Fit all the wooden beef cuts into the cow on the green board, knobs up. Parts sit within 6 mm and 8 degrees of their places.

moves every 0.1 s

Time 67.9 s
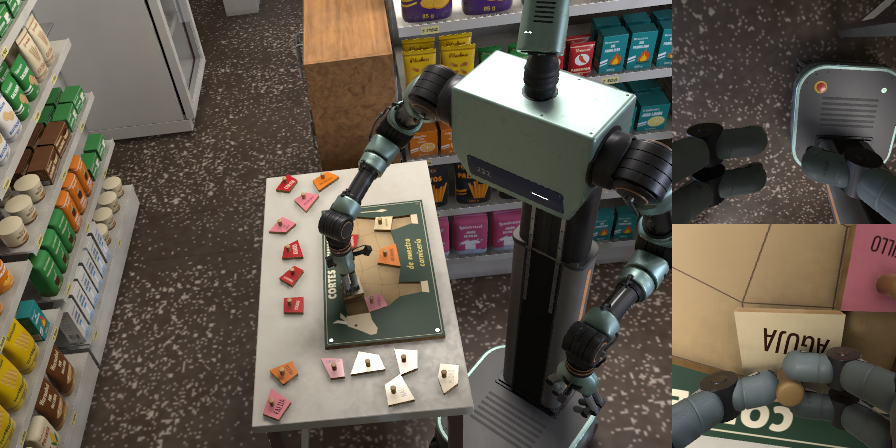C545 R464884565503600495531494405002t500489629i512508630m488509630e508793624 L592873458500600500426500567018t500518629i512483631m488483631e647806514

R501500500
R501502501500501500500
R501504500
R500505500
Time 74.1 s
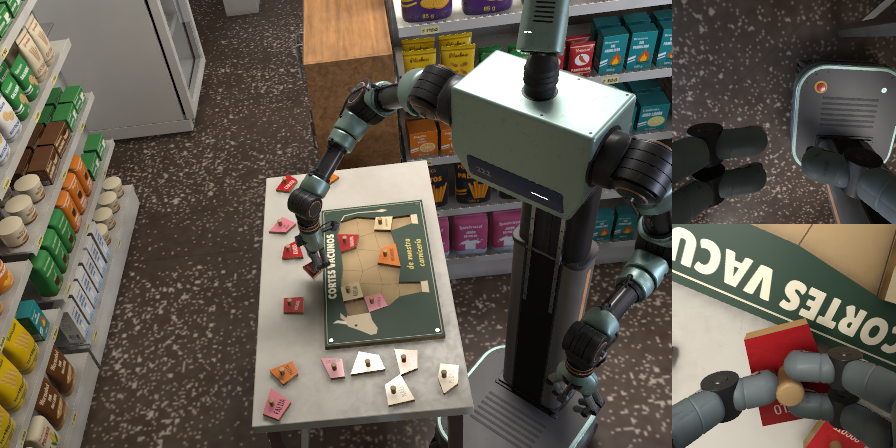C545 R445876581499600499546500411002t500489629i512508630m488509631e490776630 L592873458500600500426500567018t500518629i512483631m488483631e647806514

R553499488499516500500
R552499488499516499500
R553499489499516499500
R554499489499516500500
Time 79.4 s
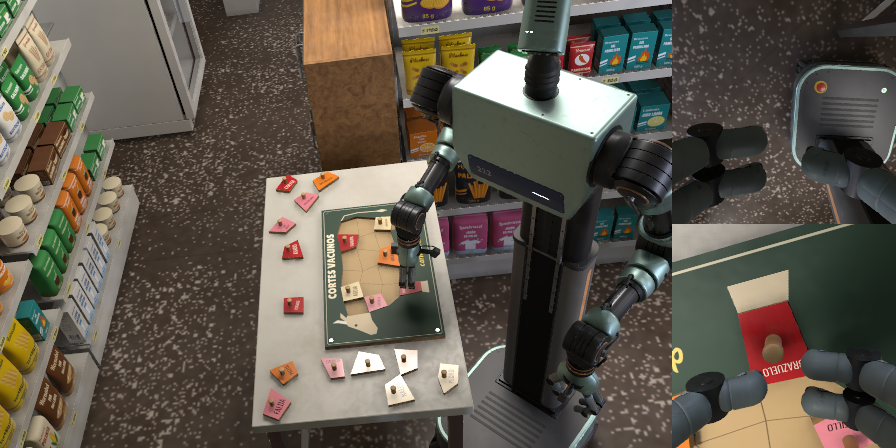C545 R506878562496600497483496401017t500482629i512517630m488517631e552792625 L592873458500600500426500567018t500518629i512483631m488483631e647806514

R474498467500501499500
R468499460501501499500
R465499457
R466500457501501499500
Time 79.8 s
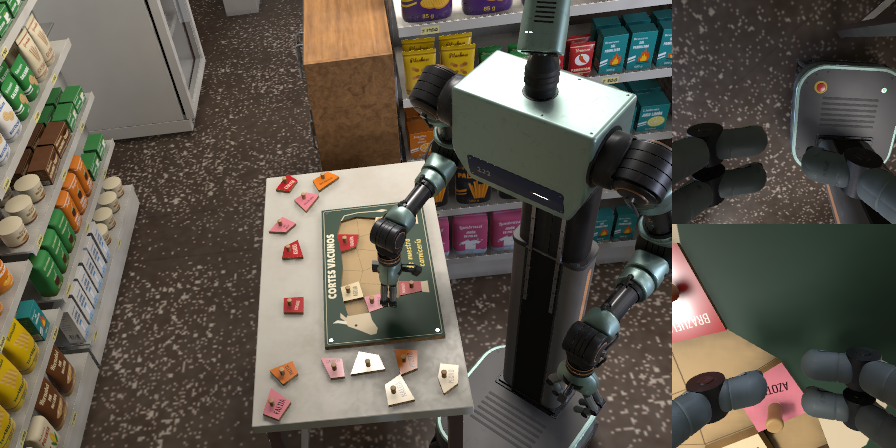C545 R492878546497600498482497402017t500482629i512517630m488517631e543804611 L592873458500600500426500567018t500518629i512483631m488483631e647806514

R466500457
R468499458
R467499458501500500500
R467499458501501499500
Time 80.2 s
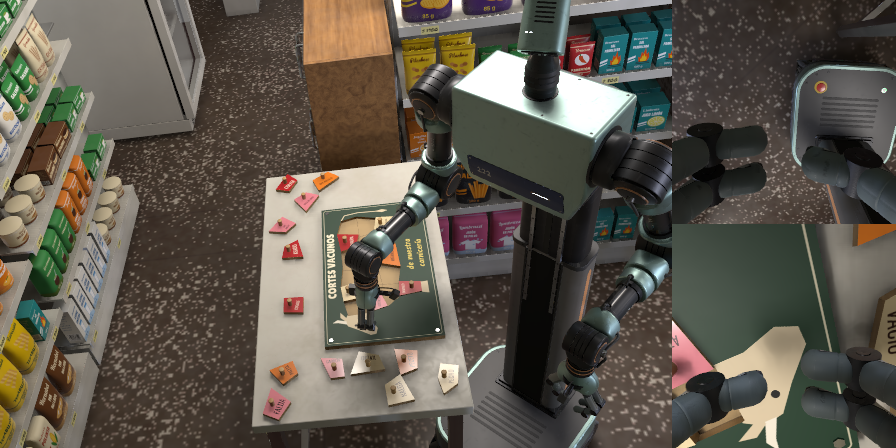C545 R477878529498600499482499402017t500482629i512517630m488517631e531812592 L592873458500600500426500567018t500518629i512483631m488483631e647806514

R466499458
R466499458
R468499459500501500500
R468499460
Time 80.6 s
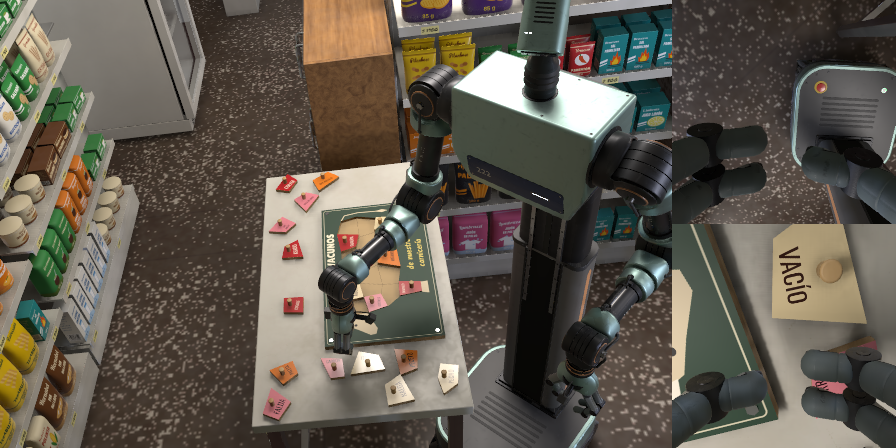C545 R462879512500600500480499402017t500482629i512517630m488517631e518813573 L592873458500600500426500567018t500518629i512483631m488483631e647806514

R473501466500500500500
R481504475
R490505487500500500500
R496504495
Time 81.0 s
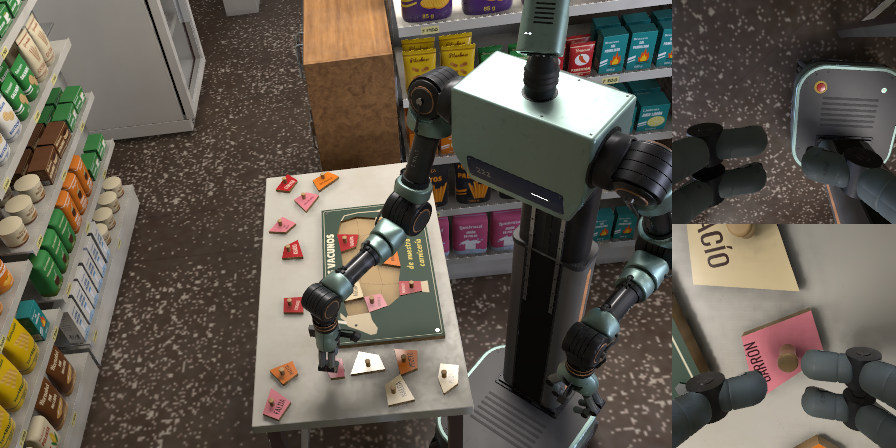C545 R454881503500600500480500402017t500482629i512517630m488517631e509810560 L592873458500600500426500567018t500518629i512483631m488483631e647806515

hold
hold
R500499501
hold
R500500501
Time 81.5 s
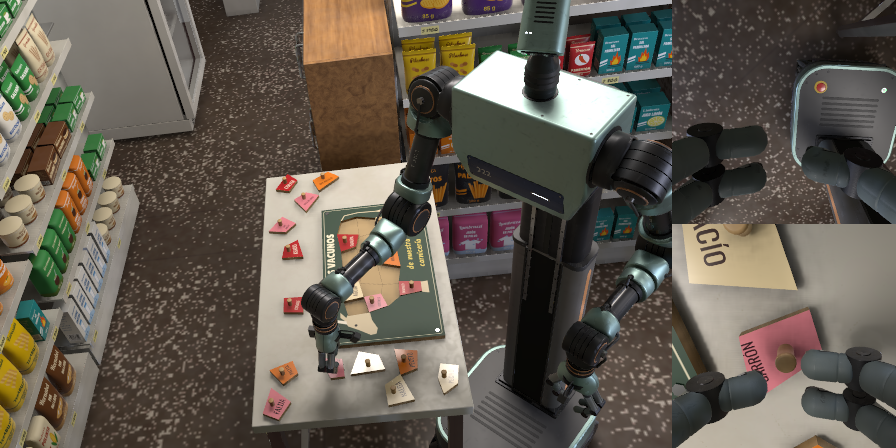C545 R454881502500600500480500402017t500482629i512517630m488517631e508810559 L592873458500600500426500567018t500518629i512483631m488483631e647806515

R500505502
R500512503t500501500
R500516502t500503499i500499499m500498499
R500516501t500503500i500497500m500497500
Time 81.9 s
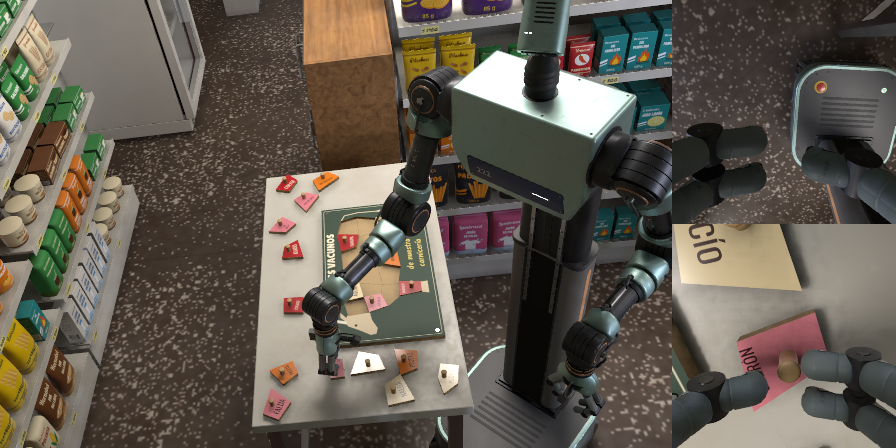C545 R454885503500600500480500402016t500483629i512517630m488517630e508810559 L592873458500600500426500567018t500518629i512483631m488483631e647806514

R500513500t500501500i500499500m500499500
R500508500t500501500i500499500m500499500
R501503500500500500500t500501500i500498500m500498500
R501500501t500500499i500499500m500499500
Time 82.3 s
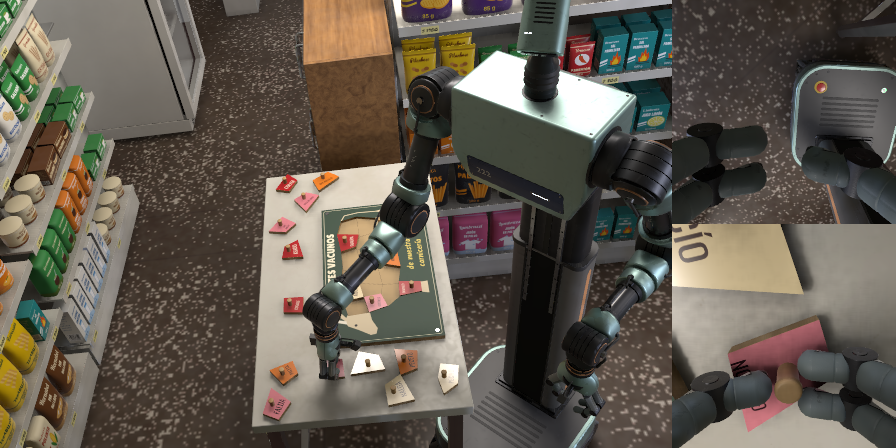C545 R454890503500600500480500402012t500485629i512515630m488515630e507809558 L592873458500600500426500567018t500518629i512483631m488483631e647806514

Rt500501500i500499500m500499500
Rt500500501
Rt500501500i500499500m500499500
Rt500504500i500496500m500495500
Rt500504500
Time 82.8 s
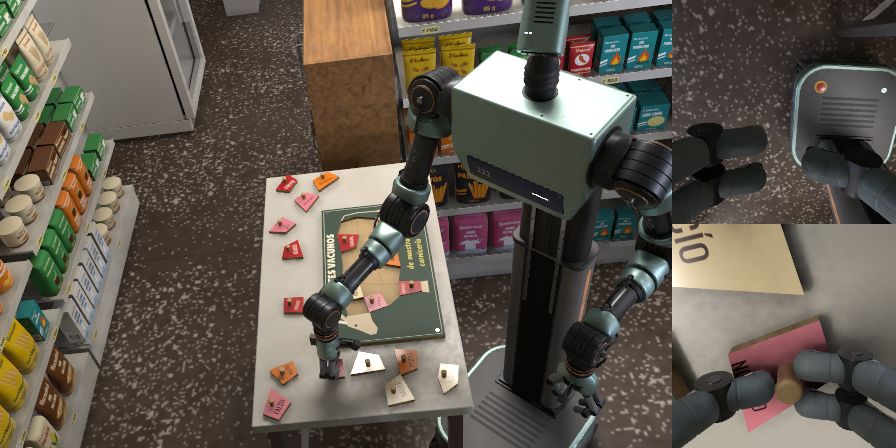C545 R454890503500600500480500402007t500487629i512512630m488512630e507809558 L592873458500600500426500567018t500518629i512483631m488483631e647806515

Rt500504500i500496500m500495500
Rt500503500i500496500m500495500
Rt500498500i500501500m500495500
Rt500499500i500499500m500500499
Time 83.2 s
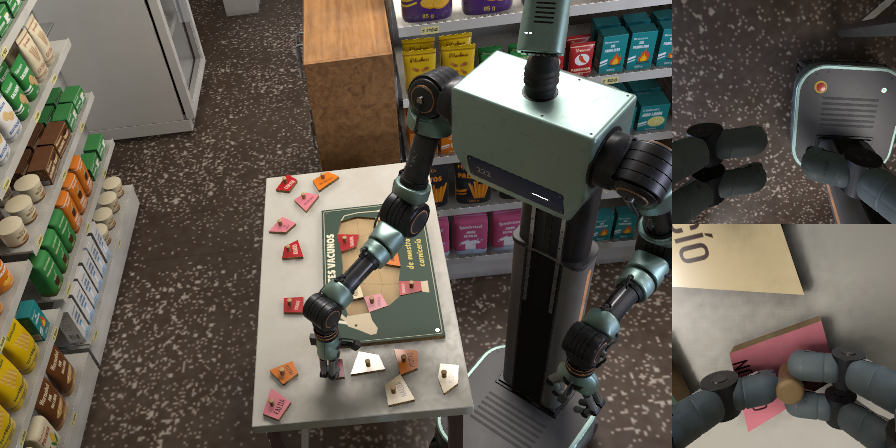C545 R454889503500600500480500402003t500489630i512510631m488507631e507809558 L592873458500600500426500567018t500518629i512483631m488483631e647806514

Rt500501499i500499499m500500499
hold
R501498501
R501493501m500499500
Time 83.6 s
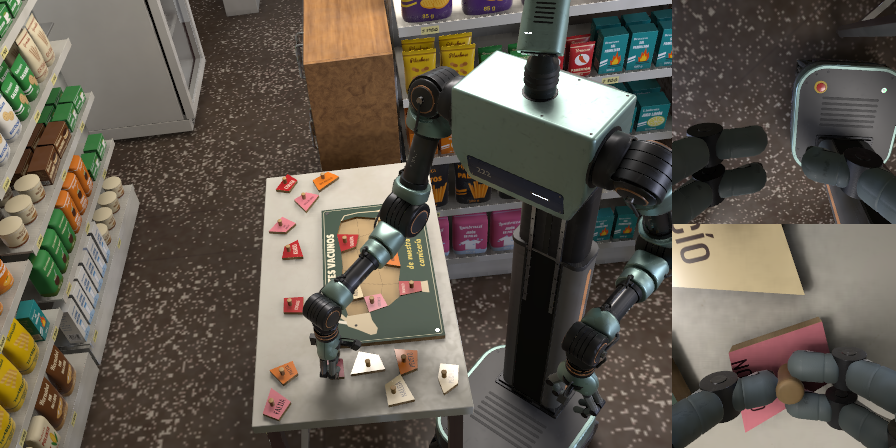C545 R454889503500600500480500402003t500489629i512510630m488508630e507809558 L592873458500600500426500567018t500518629i512483631m488483631e647806514

R501486501
R500477501
R500472500i500498500
R500474500
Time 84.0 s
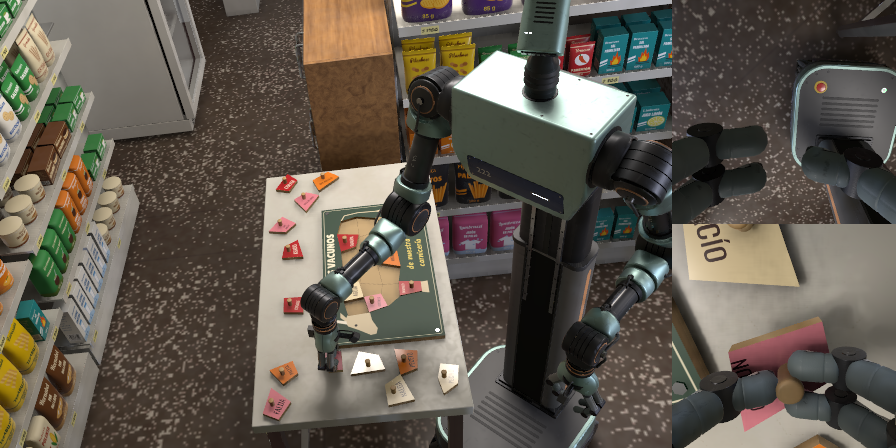C545 R454880503500600500480500402003t500489629i512510630m488507630e508810560 L592873458500600500426500567018t500518629i512483631m488483631e647806514

R501481501t500502499
R501490501
Ri500498499
hold
hold
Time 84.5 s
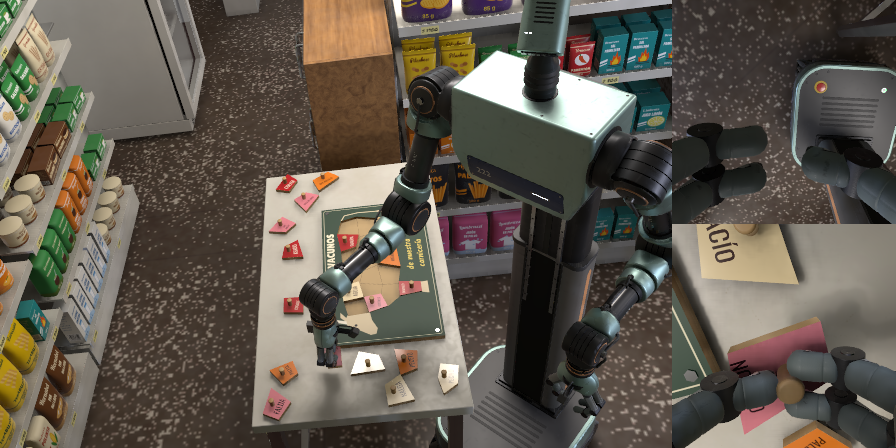C545 R454877503500600500480500402002t500489629i512510631m488507630e508810560 L592873458500600500426500567018t500518629i512483631m488483631e647806514

hold
hold
R502498501
hold
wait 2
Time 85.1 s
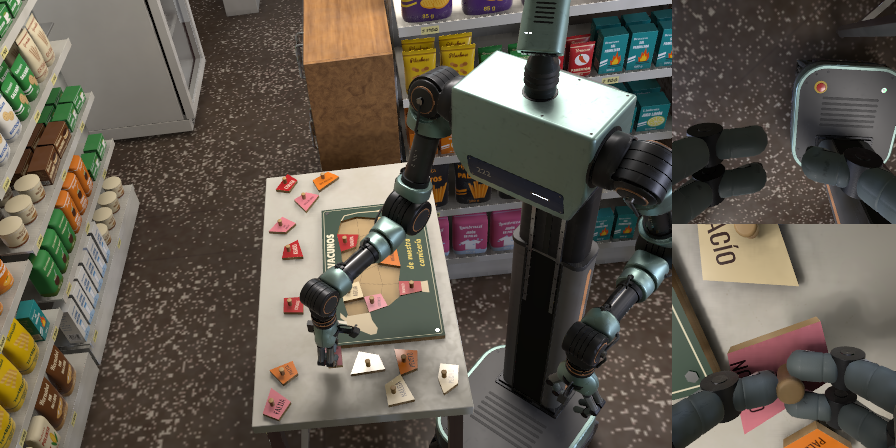C545 R454876503500600500480500402002t500489629i512510631m488507630e508810560 L592873458500600500426500567018t500518629i512483631m488483631e647806514

B498497496
B493487484
B486472468
B479460454
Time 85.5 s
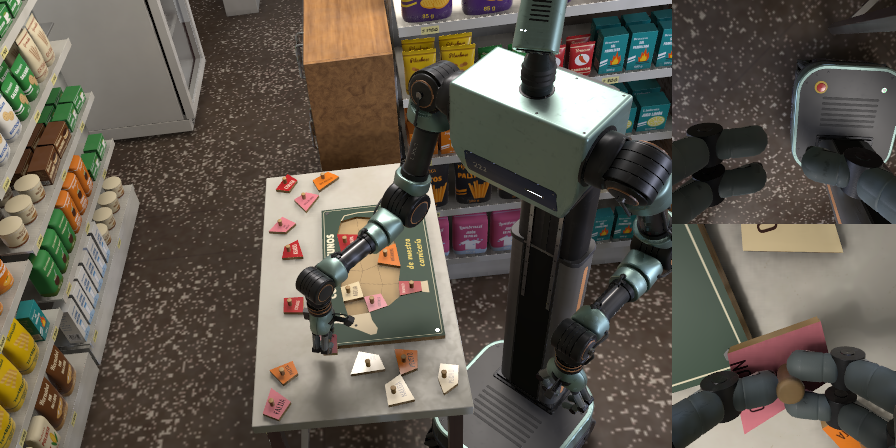C545 R450876517500600501474501403002t500489629i512510631m488507630e507810569 L585874463500600501430499571018t500518629i512483631m488483631e644806517

B475452445
B473449441
B474450443
B477458450
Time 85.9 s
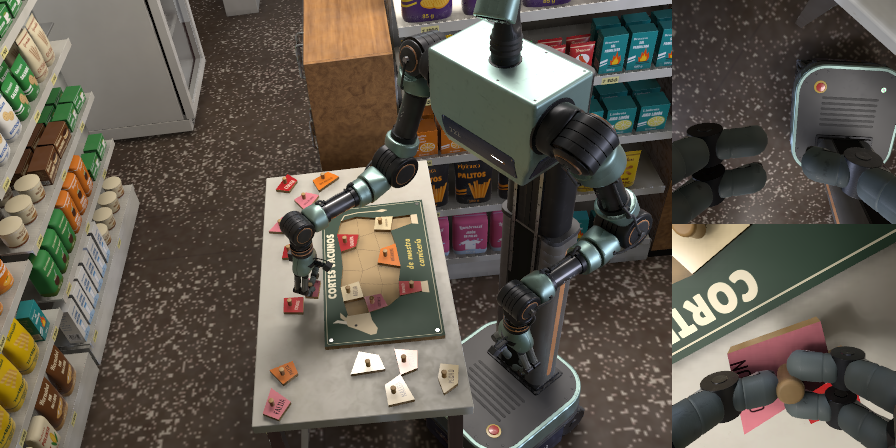C545 R438877566500600500458500409002t500489629i512510631m488507630e505810605 L562873490501600499443501582018t500518629i512483631m488483631e631806531

B484471465
B492485481
hold
hold
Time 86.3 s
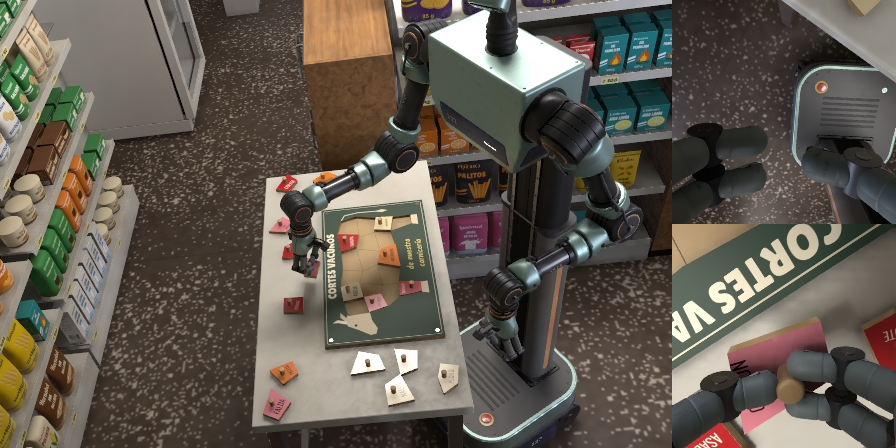C545 R438876578500600500454500411002t500489629i512510631m488507630e505810618 L558873497500600499447501585018t500518629i512483631m488483631e626806536

hold
hold
hold
hold
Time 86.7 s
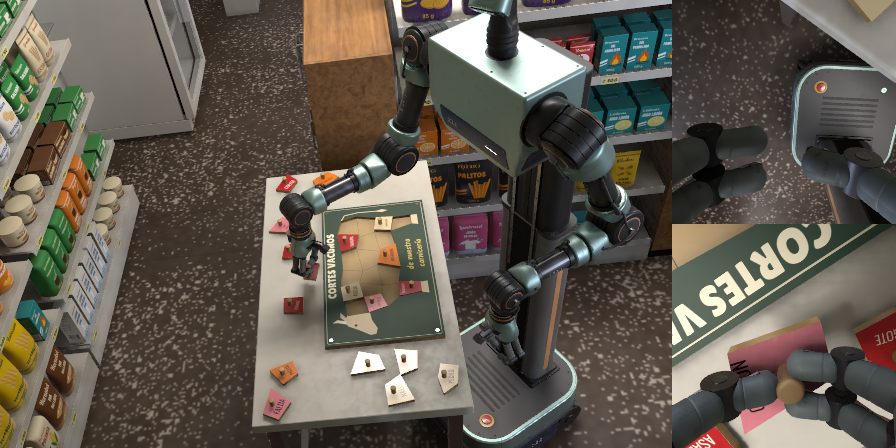C545 R437876578500600500454500411002t500489629i512510631m488507630e505810618 L558873496500600500447500585018t500518629i512483631m488483631e626806536

hold
hold
hold
hold
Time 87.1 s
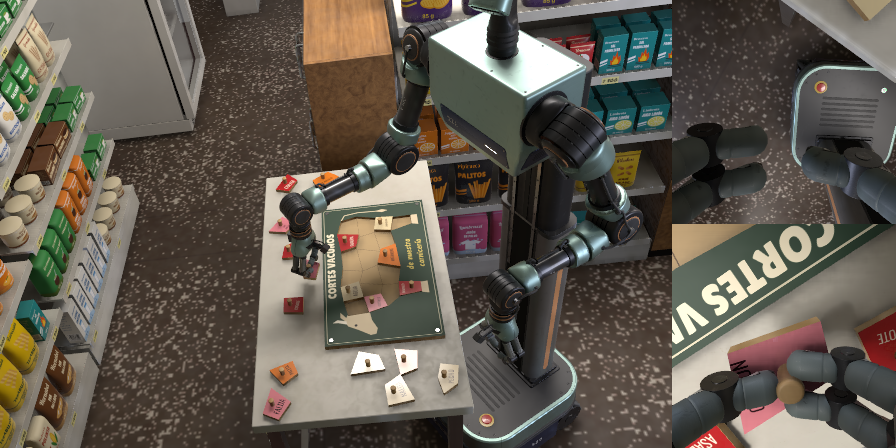C545 R437876578500600500454500411002t500489629i512510631m488507630e505810618 L557874496500600500447500585018t500518629i512483631m488483631e626806536

R502499502500499500500
R505499505500497500500
R510499509500493500500
R516499513501488499500
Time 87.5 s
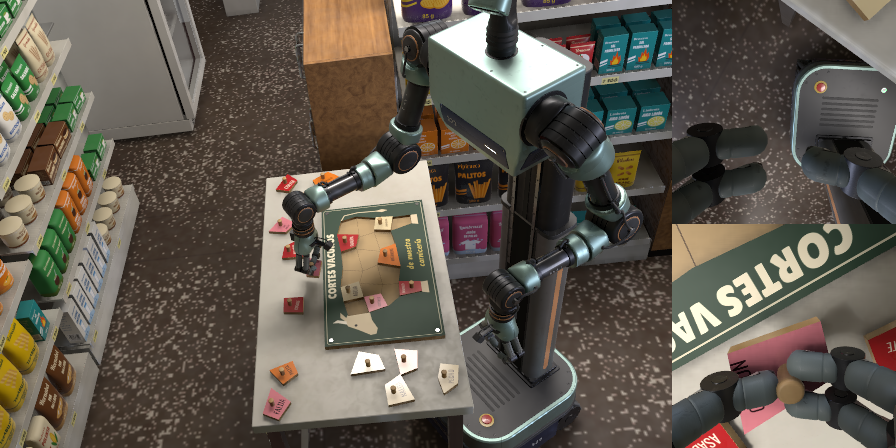C545 R440876580500600500460500408002t500489629i512510631m488507630e507811620 L558873497500600500447500585018t500518629i512483631m488483631e626806536

R520500517501484498500
R523500519501482498500
R524499520501482499500
R524499520501482499500
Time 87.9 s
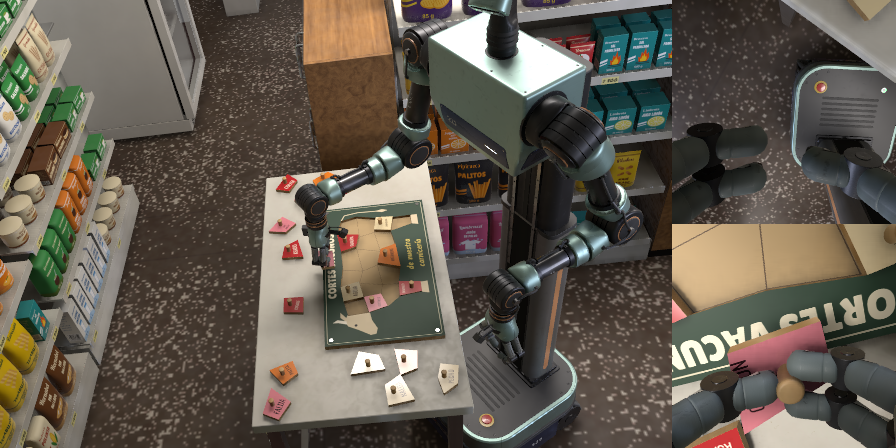C545 R449876587502600502485502401002t500489629i512510631m488507630e515813627 L558873496500600500447500585018t500518629i512483631m488483631e626806536

R523499520500482498500
R524500520500481498500
R523500519501482498500
R523499519501482498500
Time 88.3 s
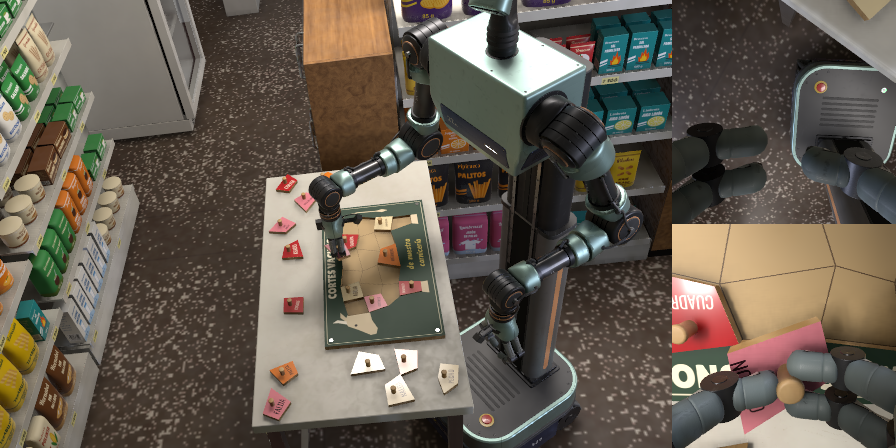C545 R459876595504600503512503401002t500489629i512510631m488507630e523813635 L558873497500600500447500585018t500518629i512483631m488483631e626806536

R523499519500482498500
R524500520500481497500
R524500520500481497500
R523499520500482498500
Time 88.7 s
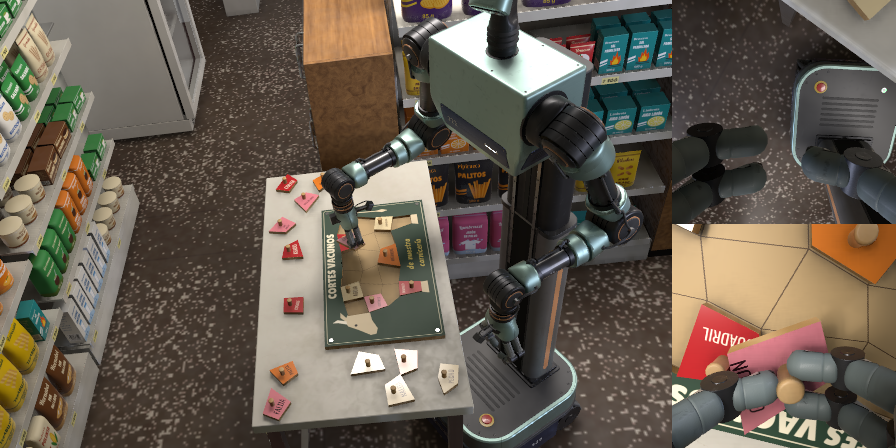C545 R469876603507600505538502408002t500489629i512510631m488507630e530812643 L558873497500600500447500585018t500518629i512483631m488483631e626806536

R523499520500482498500
R524499520500481497500
R524500519500481497500
R523500518500482498500
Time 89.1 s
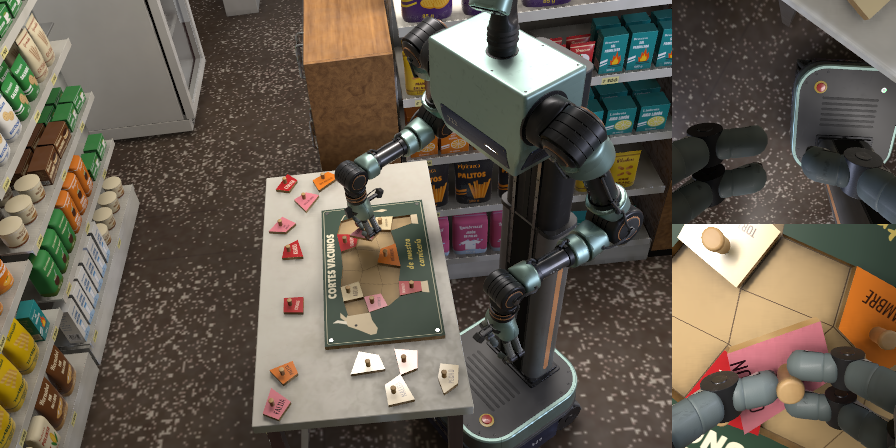C545 R479876610508599506562500421002t500489629i512510631m488507630e538809652 L558873497500600500447500585018t500518629i512483631m488483631e626806536

R523499519500483498500
R523499520499482497500
R523500519499482497500
R523500519500482497500
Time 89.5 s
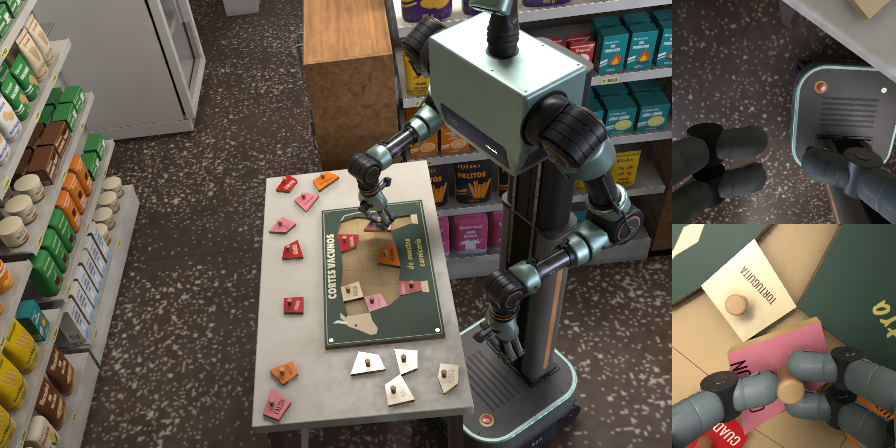C545 R490876618510599508580496440002t500489629i512510631m488507630e544804661 L558873497500600500447500585018t500518629i512483631m488483631e626806536

R523500519499482497500
R523499519499482497500
R523499519499482497500
R523500519499482497500
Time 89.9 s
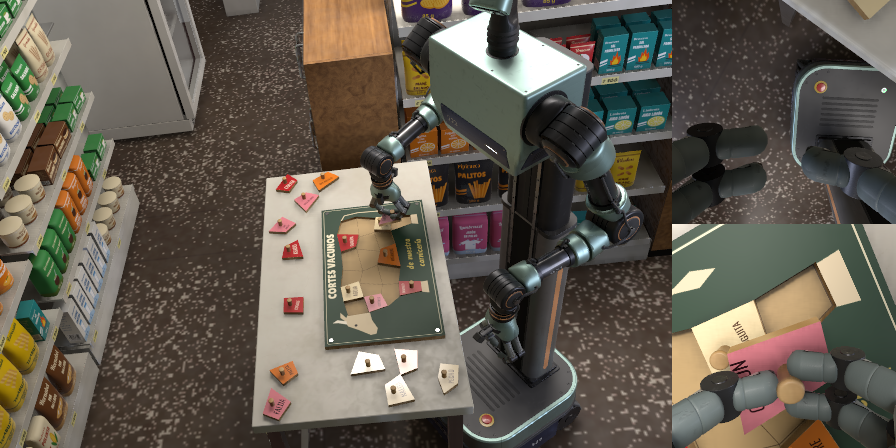C545 R500876626512599509593492464002t500489629i512510631m488507630e550798669 L558873497500600500447500585018t500518629i512483631m488483631e626806536

R520500517499485497500
R516502513499488497500
R510507508500492498500
R505512504500496499500
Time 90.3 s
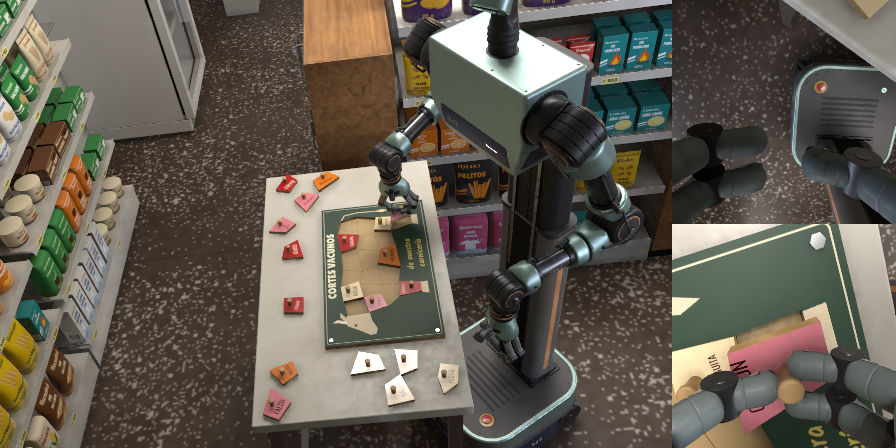C545 R506878631514598510597488478002t500489629i512510631m488507630e553793674 L558873497500600500447500585018t500518629i512483631m488483631e626806536

R501513501
R500511500
hold
R500501499500500501500
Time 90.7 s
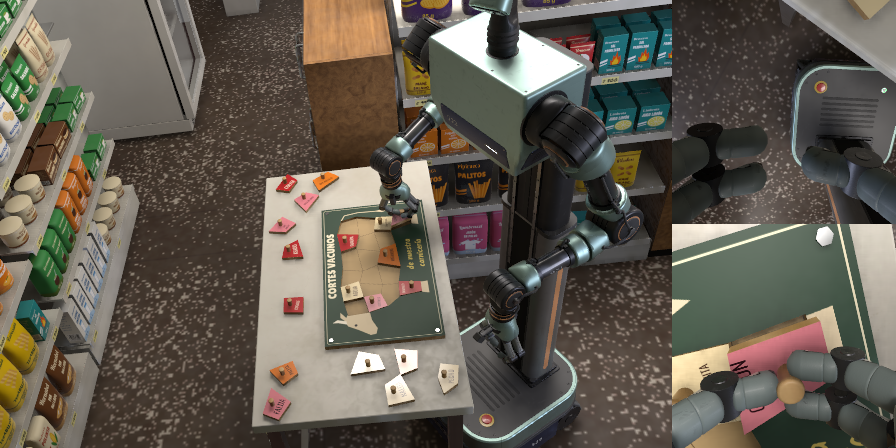C545 R506882631514598510597488479002t500489629i512510631m488507630e554795672 L558873497500600500447500585018t500518629i512483631m488483631e626806536

hold
hold
hold
R500503501501500499500
R499507501
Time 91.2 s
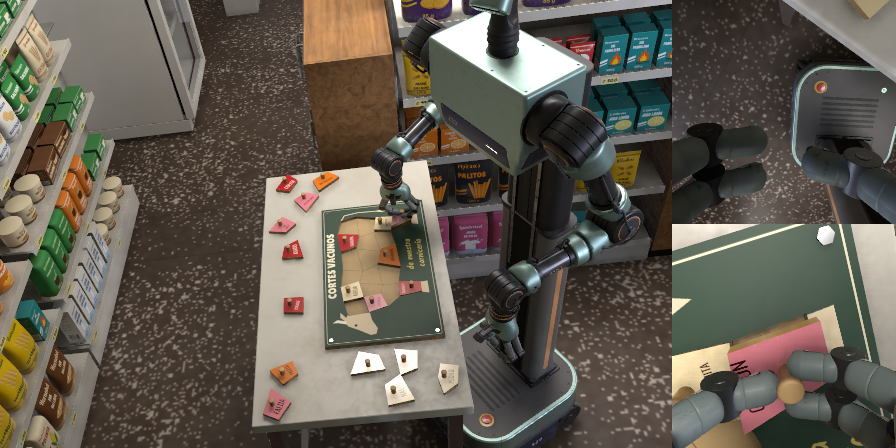C545 R506883631514599510597489479002t500489629i512510631m488507630e554795671 L558873497500600500447500585018t500518629i512483631m488483631e626806536

R499506500
R499503499
R499501499
R499501498
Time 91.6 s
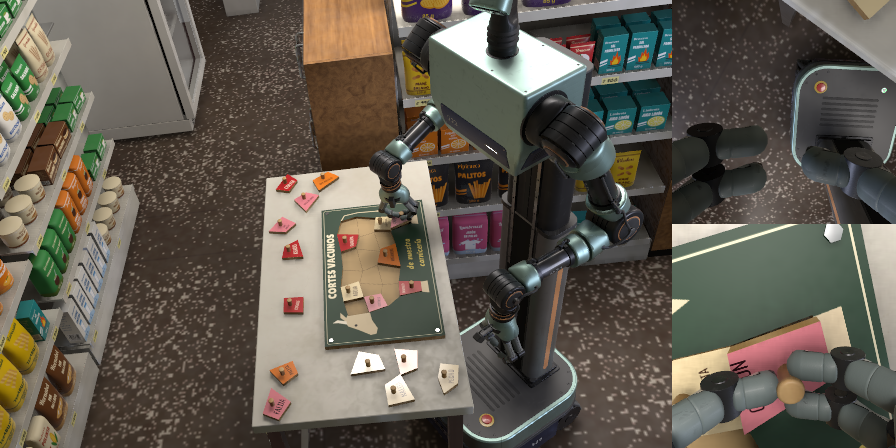C545 R505885631514598511597488479002t500489629i512510631m488507630e554796670 L558873497500600500447500585018t500518629i512483631m488483631e626806536

R500501499499500501500
R500502500497500502500
R501503501495500503500
R501504501494500503500
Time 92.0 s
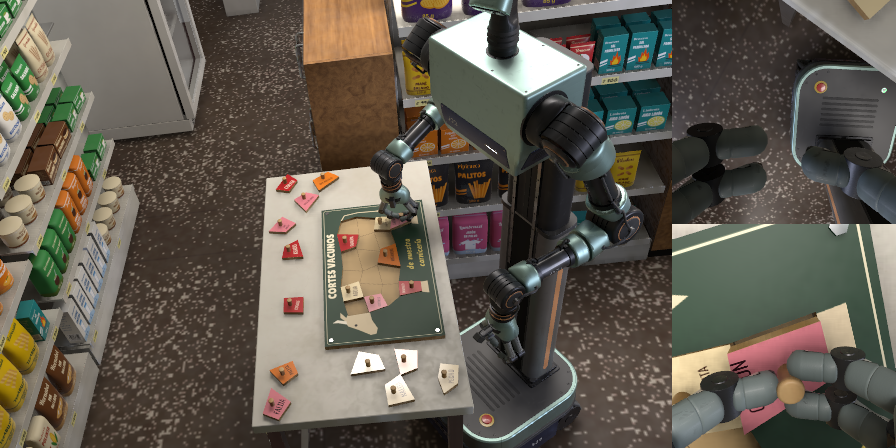C545 R505886630512599507597490479002t500489629i512510631m488507630e554795671 L558873497500600500447500585018t500518629i512483631m488483631e626806536

R501504502494500503500
R501503501495500502500
R500503501
R500503500t500501500
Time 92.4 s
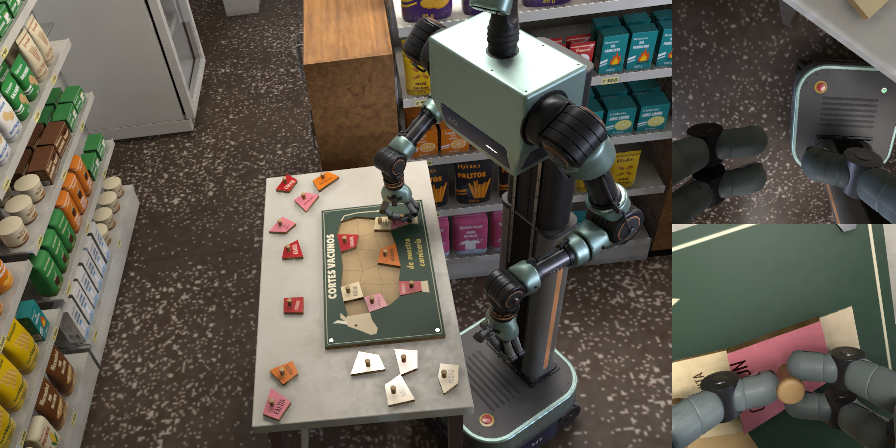C545 R505887631509600501598492480002t500489629i512510631m488507630e554792675 L558873497500600500447500585018t500518629i512483631m488483631e626806536

Rt500501500i500499499
R501500500t500499500i500501500m500501500
Rt500498500i500503500m500503500
Rt500496500i500504500m500504500
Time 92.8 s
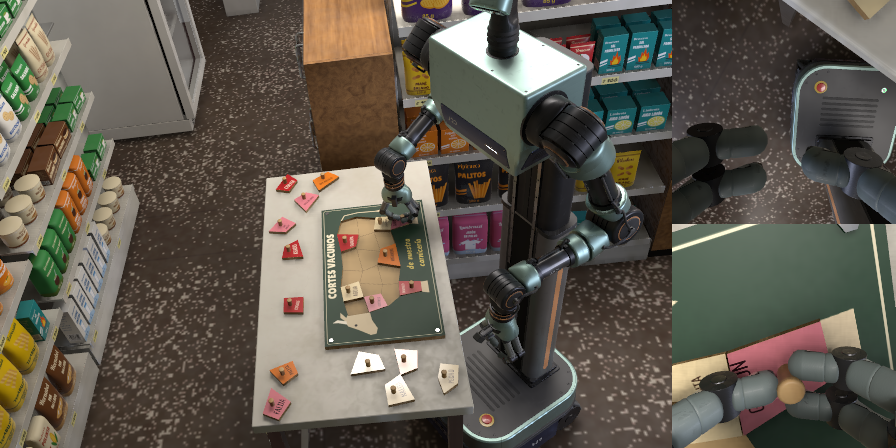C545 R505888631508600501598492480003t500489629i512511631m488508630e554792675 L558873497500600500447500585018t500518629i512483631m488483631e626806536

Rt500496500i500504500m500505500
hold
Rm500504500
hold
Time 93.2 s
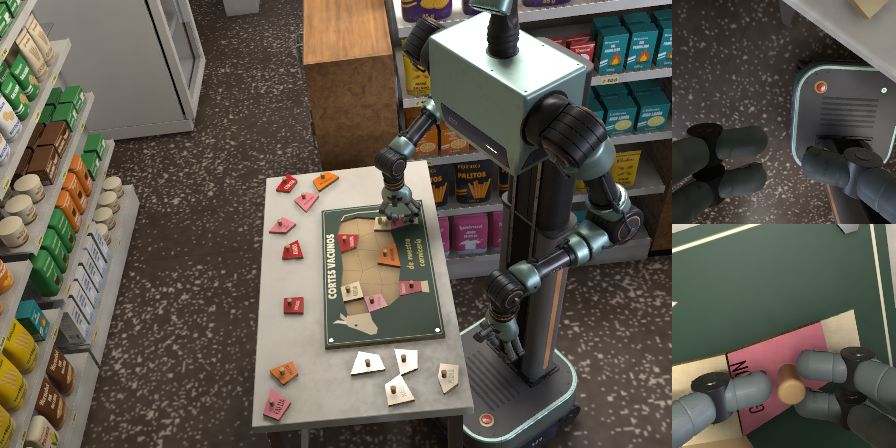C545 R505888631509600501598492480012t500485629i512515631m488513630e554792675 L558873497500600500447500585018t500518629i512483631m488483631e626806536

hold
hold
R500491500t500497500i500502500m500502500
R500483500m500502500
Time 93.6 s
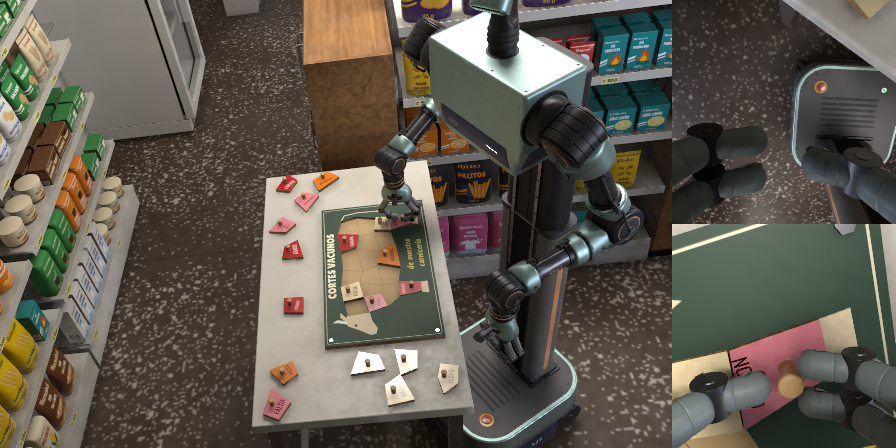C545 R505886631508600501598492480015t500483629i512516631m488515630e554791675 L558873497500600500447500585018t500518629i512483631m488483631e626806536

R498478501
R495478503500502500500
R486484510500504501500
R475493517500507501500
